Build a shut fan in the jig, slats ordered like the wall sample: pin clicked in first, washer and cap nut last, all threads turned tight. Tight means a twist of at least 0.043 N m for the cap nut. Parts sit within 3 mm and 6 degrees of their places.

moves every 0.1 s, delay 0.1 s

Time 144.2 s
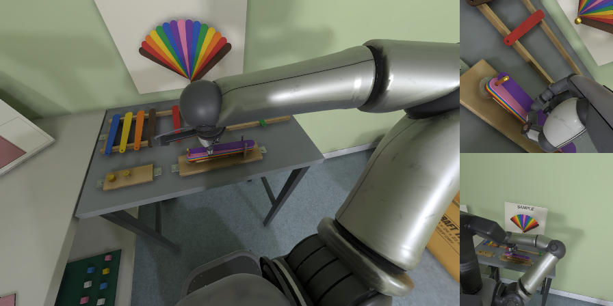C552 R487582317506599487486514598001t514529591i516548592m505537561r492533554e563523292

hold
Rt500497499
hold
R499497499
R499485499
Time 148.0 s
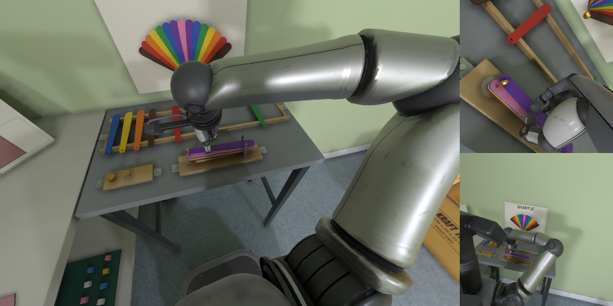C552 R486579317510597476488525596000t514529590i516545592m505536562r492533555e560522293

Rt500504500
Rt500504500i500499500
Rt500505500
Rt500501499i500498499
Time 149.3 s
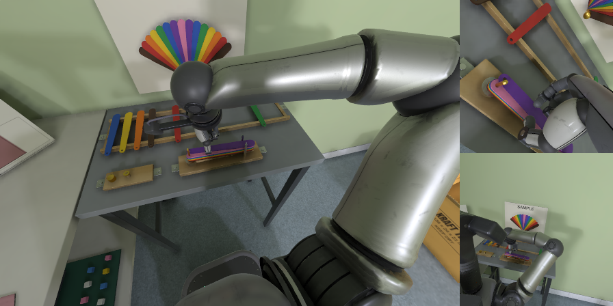C552 R486579317510597476488525596010t514523591i515556592m505536562r492534555e560522293

hold
R499497499
R499486499
R499475499
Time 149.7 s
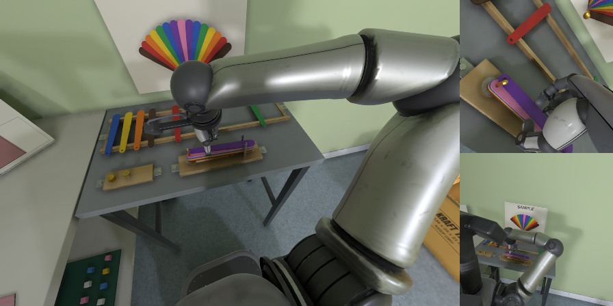C552 R486579317510597476488525596014t514520590i514558592m505536562r492534555e560522293

R499477500
R499487499
R499495500
Re500502502
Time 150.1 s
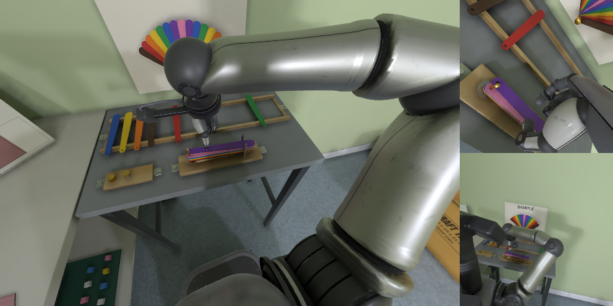C552 R486572317510597476488525596014t514520590i514558592m505536562r492534555e560521292

hold
hold
hold
R498494499498501497500
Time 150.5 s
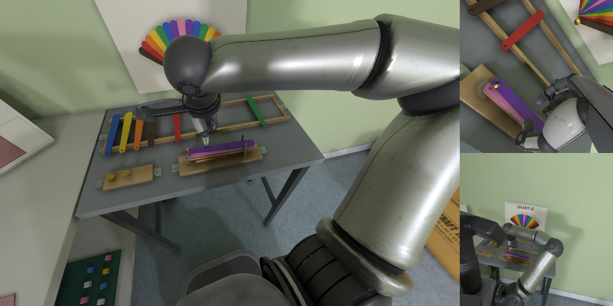C552 R486572317510597476488525596014t514520590i514558592m505536562r492534555e560521292

R498489499495502494500
R497488499494503493500
R497490499494502493500
hold
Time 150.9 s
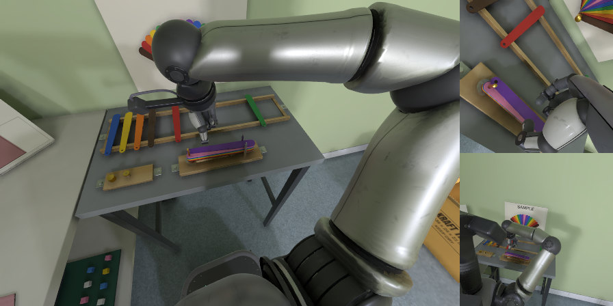C552 R486569316515594471492531595014t514520590i514558592m505536562r492534555e557520292

hold
hold
hold
R499506501497500500500
R498511502494500499500
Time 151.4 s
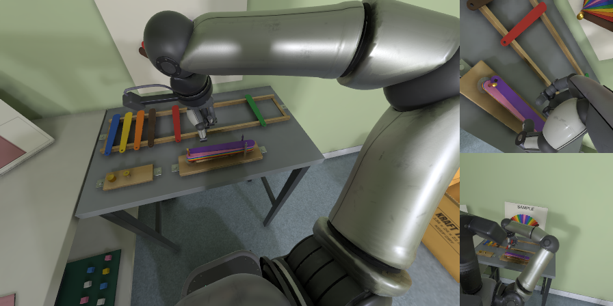C552 R486568316518593468493534594014t514520590i514558592m505536562r492534555e554519292

R498515502494500499500
R498514501
R499513500
R499512500
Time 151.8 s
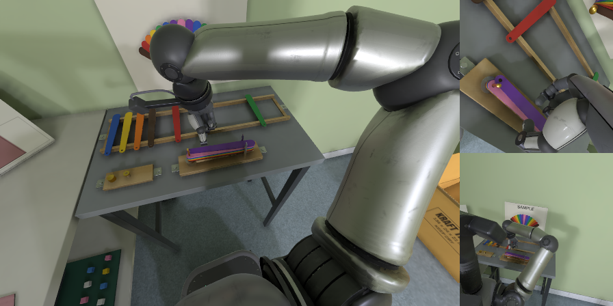C552 R486573317519591463493539592014t514520590i514558592m505536562r492534555e553520294

R499510500
R499507500t501504500i501496500e501504504
Rt501505500i501495500
R500502499i500495500
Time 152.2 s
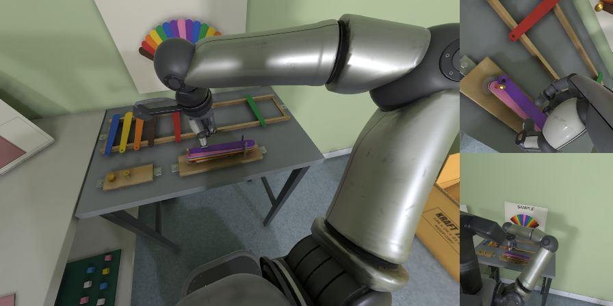C552 R485576317519591463493539592012t514522590i515556592m505536562r492534555e553521295

Ri500495500
R499500499i501495500
Rt500502500i501495500
Rt500503500i501495500
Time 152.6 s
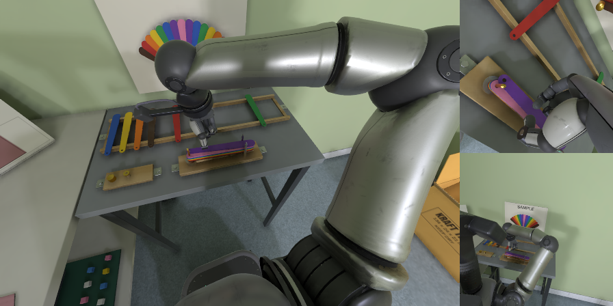C552 R485577317519591463493539592004t515526590i516549592m505536562r492534555e553522296

Ri500495500
Rt499503500i500495500
Rt499504500i500496499
Rt500504500
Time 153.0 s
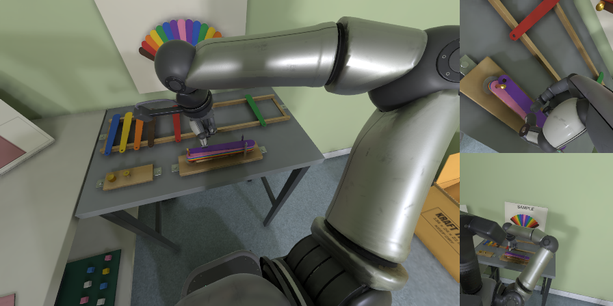C552 R485577317519591463493539592000t514529590i516544592m505536562r492534555e553522296

Rt500504500
Rt500504500i500499500
Rt500504500
Rt500500499
Rt501502498i501497498m500500499r500500499
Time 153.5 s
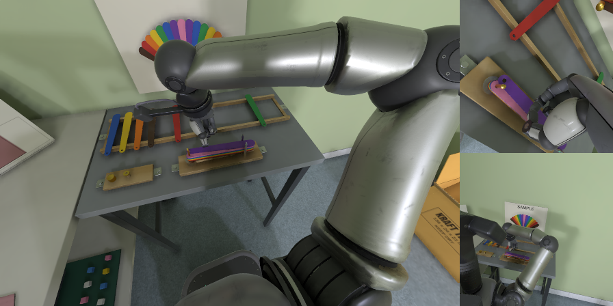C552 R485577317519591463493539592000t515533590i517542591m505536561r492534554e553522296

Rm500500498r500500498
hold
Rt500498500i499503500
Rt500492501i499511501m500500501r500500501
Rt500488501i498515501m500500502r500500502
Ri498512500
hold
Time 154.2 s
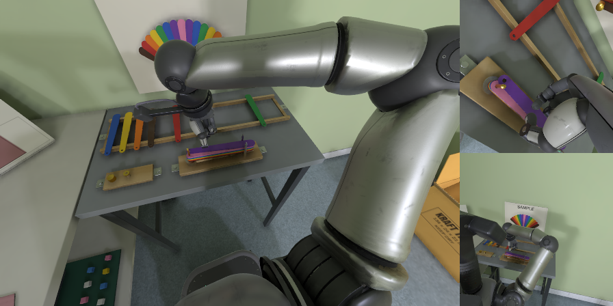C552 R485577317519591463493539592005t515527591i515552592m505536561r492534554e553522296

hold
hold
R499496499
R499485499
R499475499
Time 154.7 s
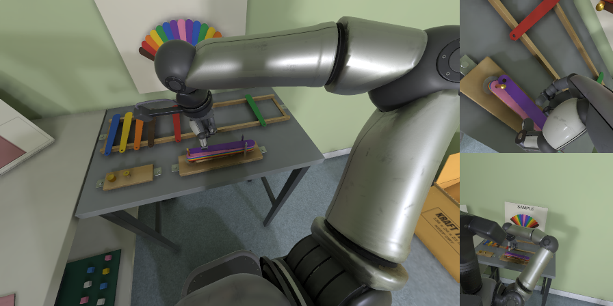C552 R485576317519591463493539592014t515521591i514558591m505536562r492534555e553521296

R500477499
hold
hold
hold
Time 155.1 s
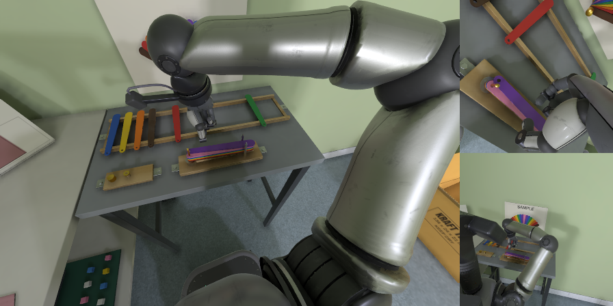C552 R485570317519591463493539592014t515521591i514558591m505536562r492534555e553520294

hold
R499500501
R498500502 B498500500
R497500505 B495501500
R497499507 B492501500
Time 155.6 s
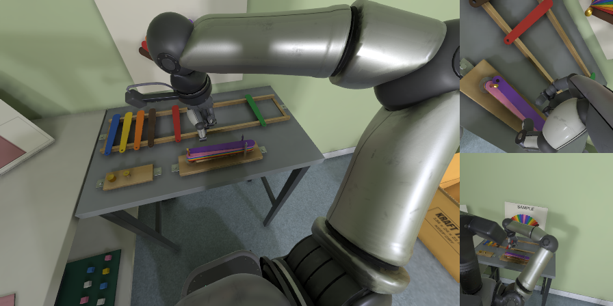C552 R485570317519591463493539592014t515521591i514558591m505536562r492534555e553520294

R497499509 B490501500
R496499512 B488501500
R496500514 B487501500
R495499516e493504508 B486501500
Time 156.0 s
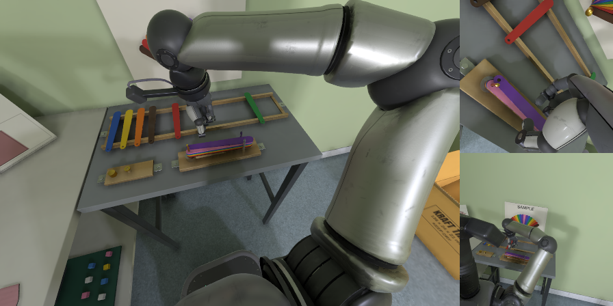C552 R484570321519591463493539592014t515521591i514558591m505536562r492534555e551520294

R495500517e493505508 B485501500
R495500518e492505508 B484502500
R495500517 B484502500
R494499517 B485502500
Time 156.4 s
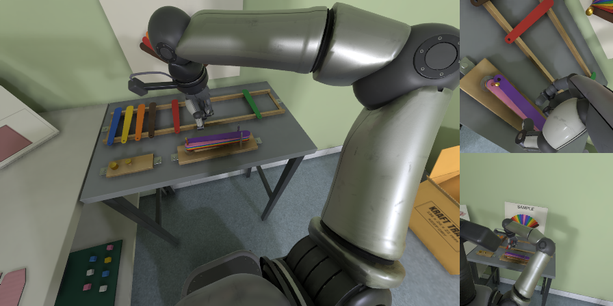C552 R483570327519591463493539592014t515521591i514558591m505536562r492534555e548522297

R495499516 B486501500
R495499515 B487501500
R496500513 B489501500
R496500511 B491501500
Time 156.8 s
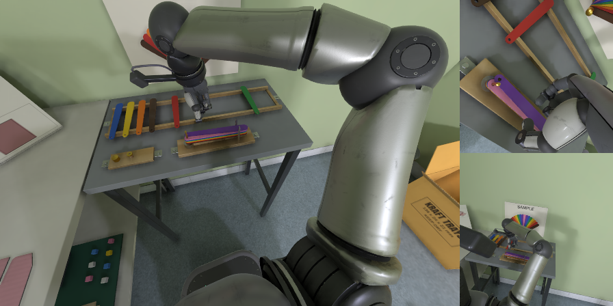C552 R481570332519591463493539592014t515521591i514558591m505536562r492534555e546522299

R497500509 B493501500
R498500506 B495500500
R499499503
hold
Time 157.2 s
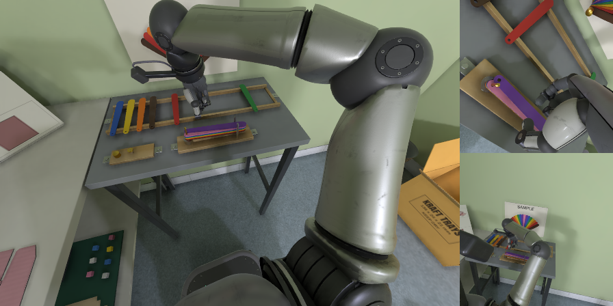C552 R480570336519591463493539592014t515521591i514558591m505536562r492534555e544523300

hold
R499500500
hold
hold
R499500499505500507500
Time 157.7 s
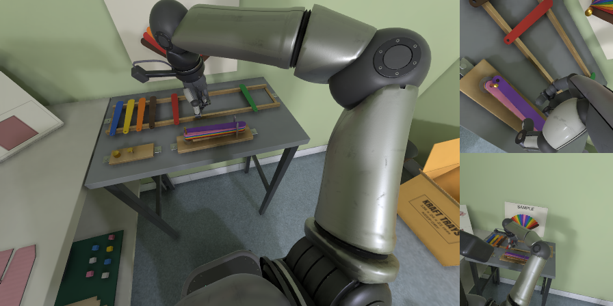C552 R480570336519591463493539592014t515521591i514558591m505536562r492534555e543523300

R498502499510500515500
R498504500518499526500
R498506500523499534500e560514489
R497508500527499539500e565522489
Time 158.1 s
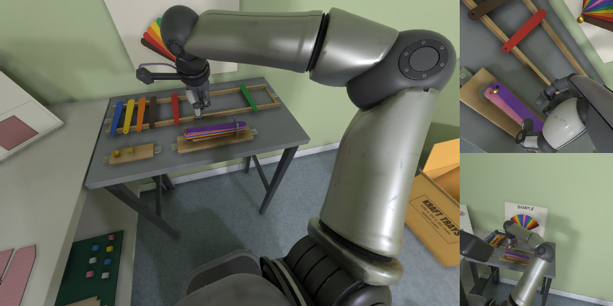C552 R480571337505596473488528595014t515521591i514558591m505536562r492534555e551523298

R496510499527498540500e561530490
R495511498526498539500e552535493
R494511497523497535500e541539498
R495509497518498528500
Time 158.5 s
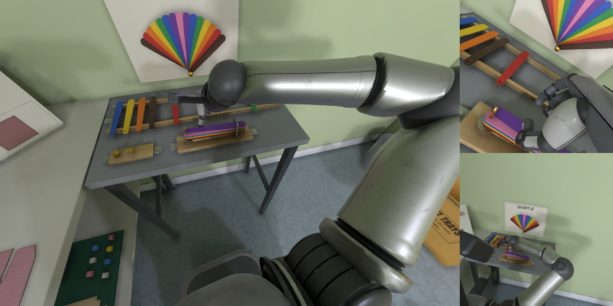C552 R477574339461592503483489598014t515521591i514558591m505536562r492534555e572532295

R496507498513498519500
R497504499508499511500
hold
hold
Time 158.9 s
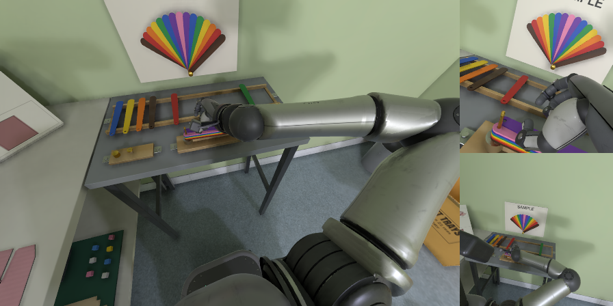C552 R475576338437576517487468594014t515521591i514558591m505536562r492534555e580543296

hold
hold
R500505500
R500511500
R500516500
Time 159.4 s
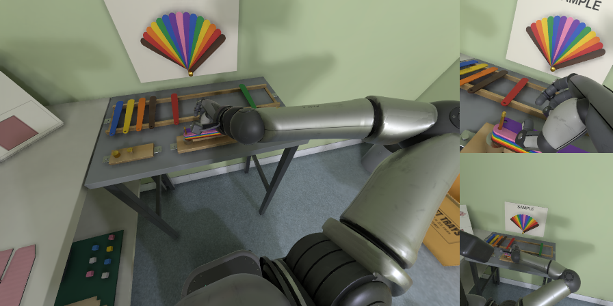C552 R475577339436575518487467593014t515521591i514558591m505536562r492534555e580544296

R499516500
R499515500
R499513500
R500510500
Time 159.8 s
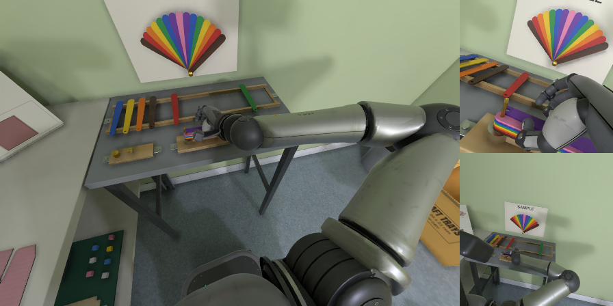C552 R475582339436575518487467593014t515521591i514558591m505536562r492534555e580546298

R500508500t499504500i500496500
R499507501
R498506501i501495500
R498506502t497501501i500495500
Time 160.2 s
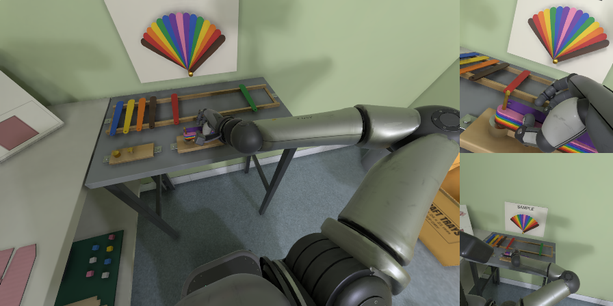C552 R475584339436575518487467593008t517526589i514555591m505536562r492534555e580547299

Ri500495500
Rt497501502i500495500
Rt497501502i501495500
Rt497502502i501495500
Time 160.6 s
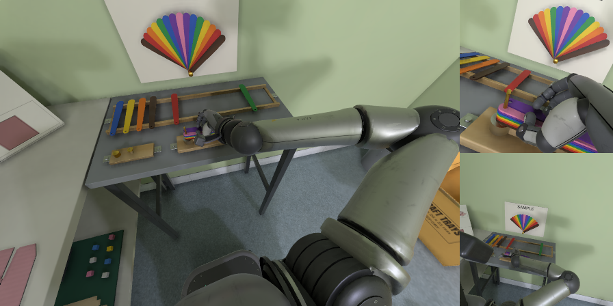C552 R475584339436575518487467593004t517527588i515550592m505536562r492534555e580547299

Rt497502502i501495500
Rt497502502i500495500
Rt497503502
Rt497503501
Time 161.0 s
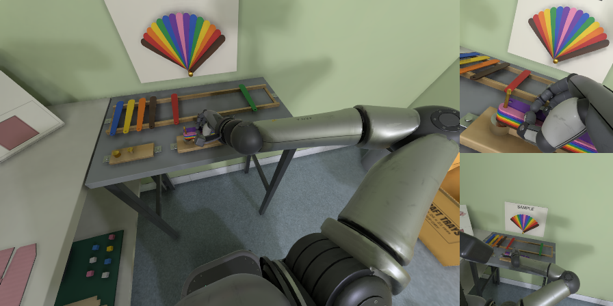C552 R475584339436575518487467593000t518528589i516544592m505536562r492534555e580547299

Rt497503501
hold
Rt497503501
Rt498503501
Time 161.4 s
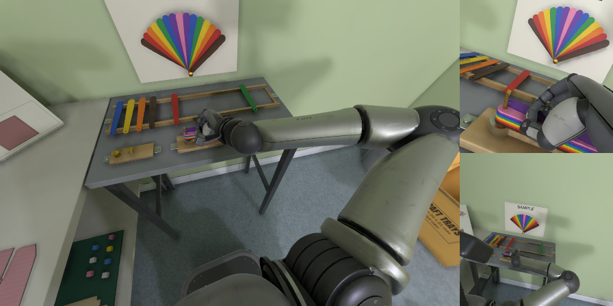C552 R475584339436575518487466593000t517533589i516543591m505536562r492534555e580547299

hold
R499501501500500500500t497503501
Rt497499500i500499499
Rt498501499i501497498m500500498r500500499
Ri501496498r500500498
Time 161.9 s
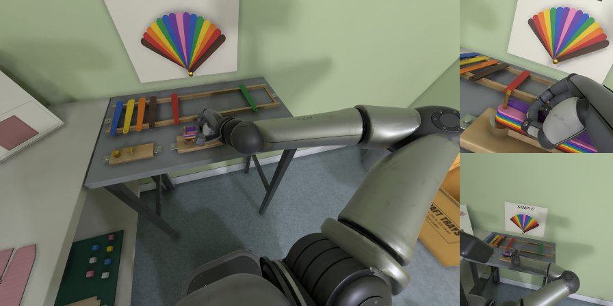C552 R475584338436575518487466593000t516534590i516543592m505537562r492534555e580547298

Rm500500497r500500497
R499500500
Rm500500498
Rr500501499
Rm500500499
Rr500501499
Rm500500499
Ri500498499
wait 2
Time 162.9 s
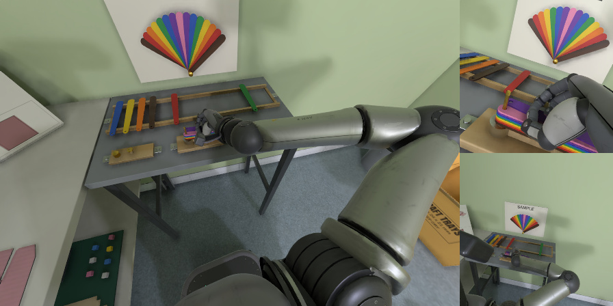C552 R475584338436575518487466593000t516534590i516543592m505537557r492535551e580547298

Rt499500500i501499499
Rt499496501i500504500m500500502r500499501
Rt498490502i498512500m500500504r500499503
Rt498486502i498515500m500500505r500499504
Rt498487502
Rt498488502
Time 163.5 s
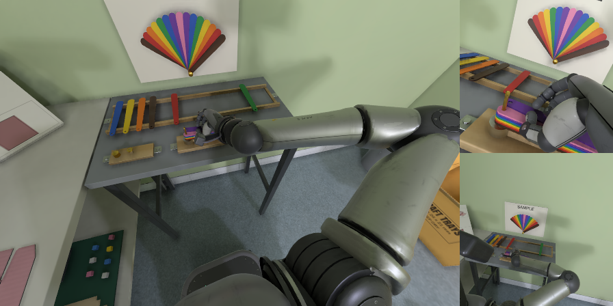C552 R475584338436575518487466593004t516528590i515553592m506536561r492534554e580547298

Rt497490501
hold
R499498500t496493501
R499489501499501499500
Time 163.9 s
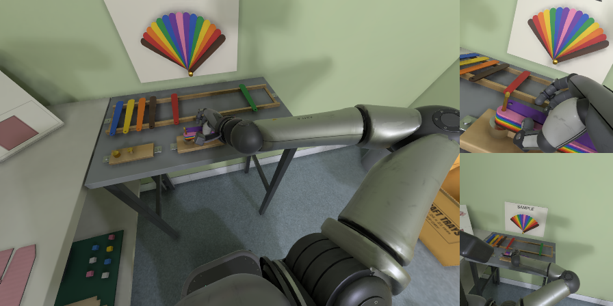C552 R475584338436575518487466593016t516519589i515559592m505537562r492534555e580547298

R499481502t497498502
R499482501t500504500
Rt501505500
hold
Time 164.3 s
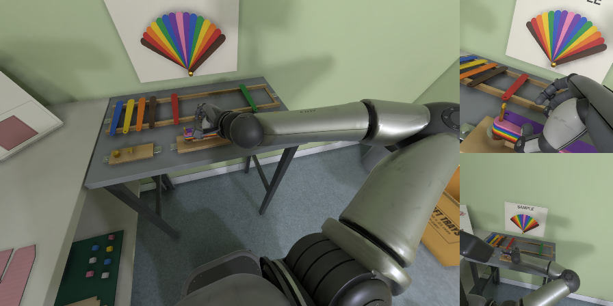C552 R475579339437575518487467594019t513516591i515559592m505537562r492534555e580544297

Rt501502500
hold
R499497499499500498500t500499500i499499500
R500490500497500492500t500501499i500496499m500500499
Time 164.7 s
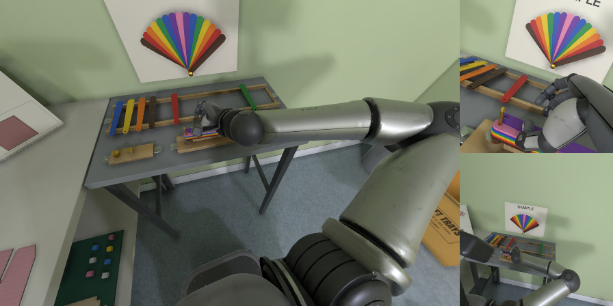C552 R475578339437575518487467594015t514520591i514559592m505537562r492534555e580544297

R501484501494501484500t500500499i500499500m499500500
R502484502489502471500t500501500
R503489502485503462500e457452495
R502495501483503459500
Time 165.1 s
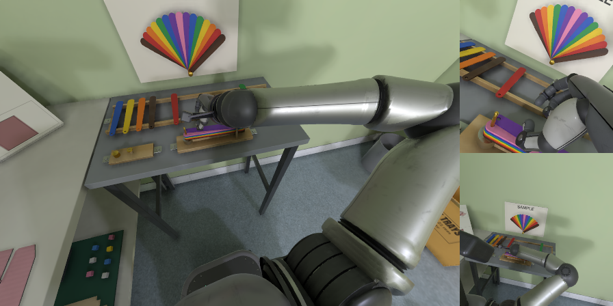C552 R477575340456589512483479596014t514521590i514557592m505536562r492534555e575536295

R502501499483502463500
R501505499487501472500
R501507499491501481500
hold
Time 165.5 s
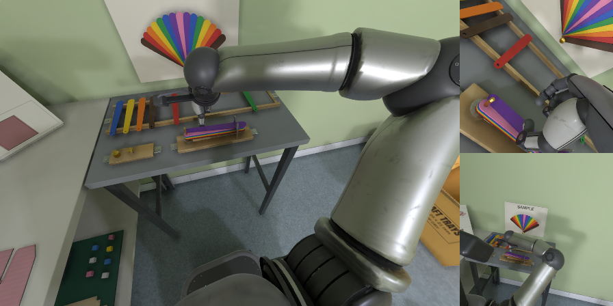C552 R479575339495600496482503598013t514521591i514558592m505536562r492534555e559523295

R500502499498500495500
hold
hold
hold
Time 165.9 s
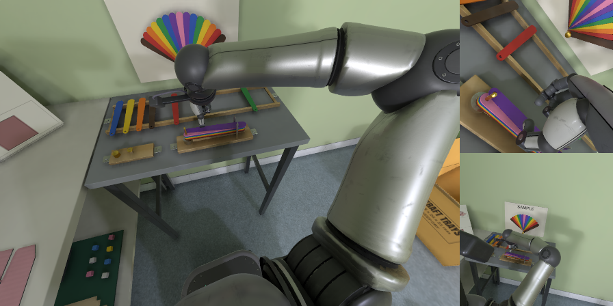C552 R480576339502600493482508598013t514521591i514558592m505536562r492534555e555522296

R499500499
R500500498 B502500500
R501500496 B504500500
R502500494 B506500500
R503500491 B508501500
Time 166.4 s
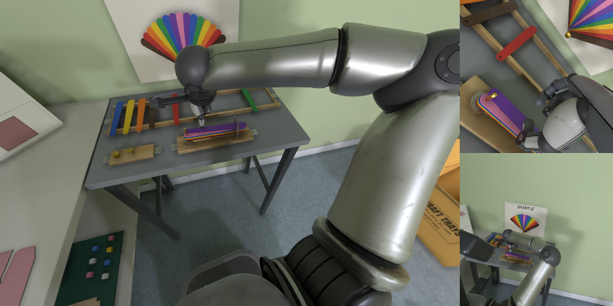C552 R480576338502600493482507598013t514521591i514558592m505536562r492534555e556522295

R504499488 B511501500
R504499486 B512501500
R505500485 B514500500
R506500484e510501496 B515500500
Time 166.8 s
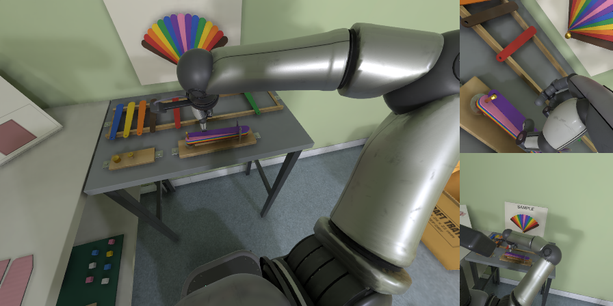C552 R482576334502600493482507598013t514521591i514558592m505536562r492534555e558521294

R506499483 B515501500
R507500483500500500500 B515501500
R507499481 B516501500
R507499482 B516501500
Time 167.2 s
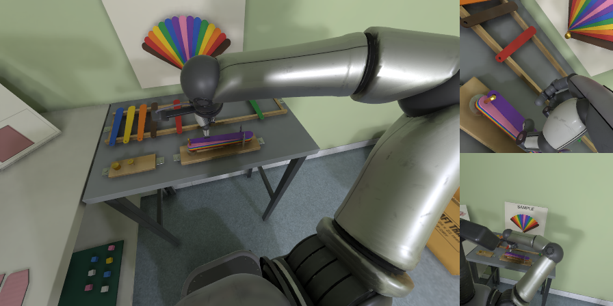C552 R484576329501600493482507598013t514521591i514558592m505536562r492534555e561522292

R506500483 B515501500
R505500483 B513500500
R505499485 B512500500
R505499487 B511501500
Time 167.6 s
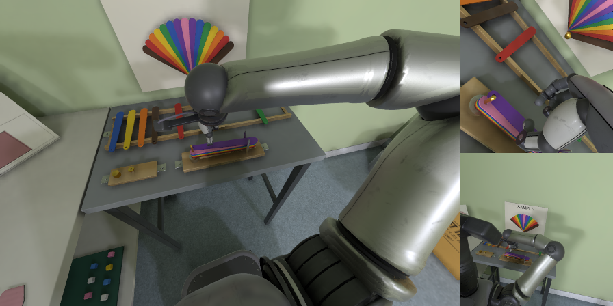C552 R486577323501600493482507598013t514521591i514558592m505536562r492534555e564521289

R504499489 B509501500
R502500492 B506500500
R502499494 B504500500
R501499496
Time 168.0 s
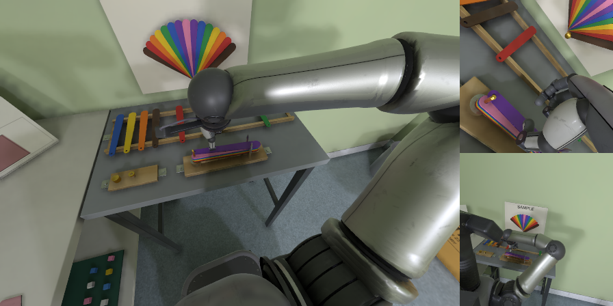C552 R488577320501600493482507598013t514521591i514558592m505536562r492534555e566521288

hold
hold
hold
hold
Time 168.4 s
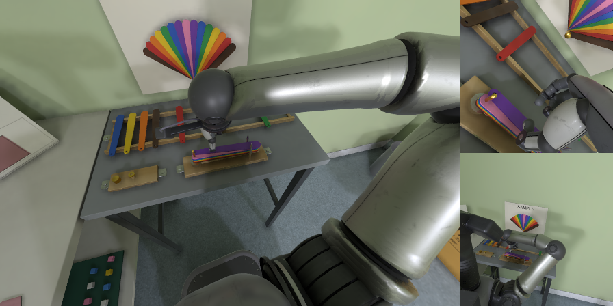C552 R488576319501600493482507598013t514521591i514558592m505536562r492534555e566521288

R500505499
R501511498e503507506
R502515498e504510509
R502515499e504511510
R501513500e502507508
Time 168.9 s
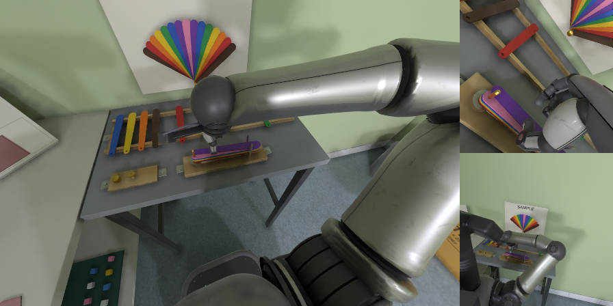C552 R489579319502600493482507598013t514521591i514558592m505536562r492534555e567522289

R500512499e500504506
R499509499
R499507499
hold
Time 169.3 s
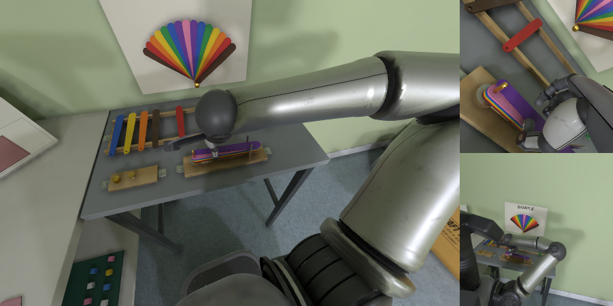C552 R489584319501600493483507598013t514521591i514558592m505536562r492534555e567525292

R499503500t501504500i500496500m501500500
Rt501505500i501495500
Ri501495500
Ri500495500
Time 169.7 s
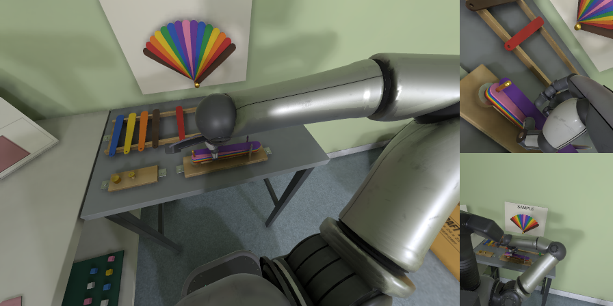C552 R489585319501600493482507598009t514524591i515555592m505536562r492534555e567525292

Rt500498500i500499500
Rt500500499i500498499
Rt500503498i501496497m500500497r500500498
Rt500503499
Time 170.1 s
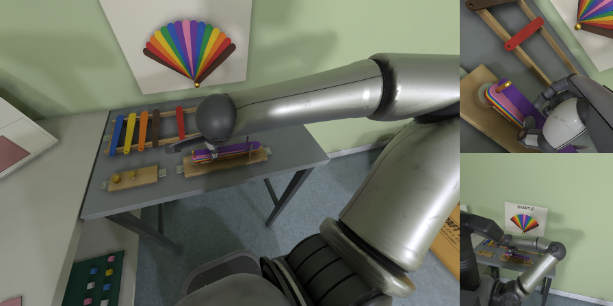C552 R489585319501600493482507598008t514524591i515552592m506536562r492534555e567525292

Rt501505498i501495498m500500497r500500497
Rm500500497
R499500499r500500498
Rm500500497r500500498
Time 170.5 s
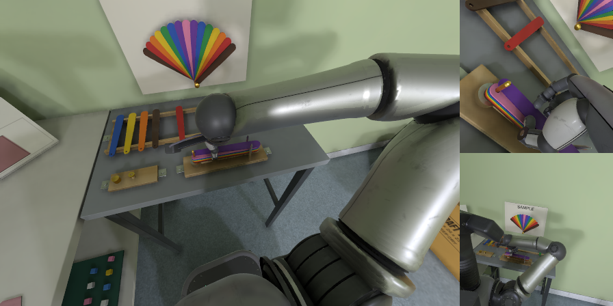C552 R489585319501600493482507598007t515525590i515551591m506537558r492534552e567525292

hold
Rt500504498m500500497r500500498
hold
R499499500r500501498
R499497500m500501499
R499494500
